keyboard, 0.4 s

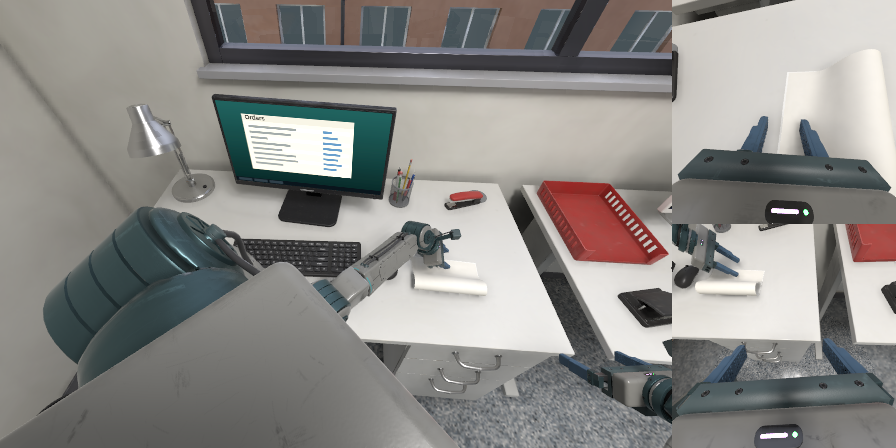R 539 643 191, -3 75 67, 100 0 4, 110. L 358 787 549, 64 76 14, -9 25 -96, 45. Camera 1541, 0 75 66, 100 0 0

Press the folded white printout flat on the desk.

L> x30
